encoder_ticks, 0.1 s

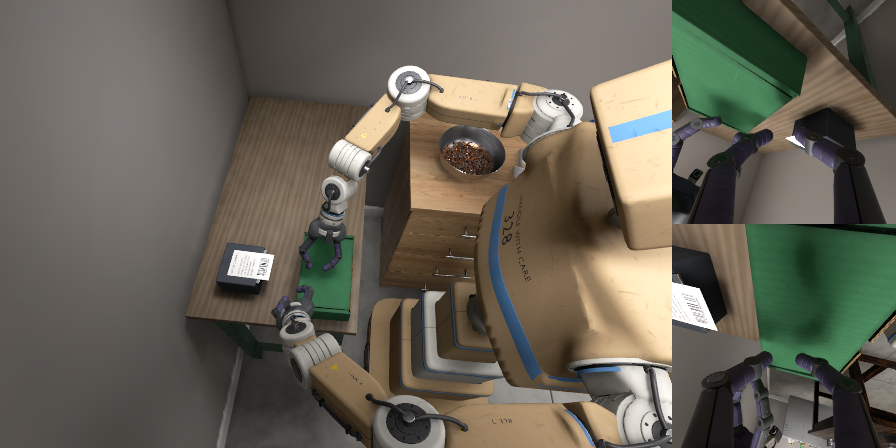R joints 86 20 -107 80 -41 5 -34, 482 -60 974, 17 48 -86, -97 -5 -22, 26, tips 0 -22 146, 0 21 146. L joints 89 12 -126 64 -13 20 21, 536 28 977, 21 -63 -75, 78 57 -25, 24, tips 0 21 146, 0 -20 146. Torso joints 618. Base. Camera 430 305 1856, 2 -49 -87, -100 -9 3
3032,2272,829,2955,1580,2100,1656,26,0,-22,146,0,21,146,3058,2181,614,2774,1898,2275,2285,24,0,21,146,0,-20,146,618,0,0,2048

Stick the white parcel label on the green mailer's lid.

3023,2289,822,2960,1634,2053,1610,26,0,-22,145,0,21,146,3080,2186,604,2813,1892,2248,2192,24,0,20,146,0,-21,147,617,0,0,2048
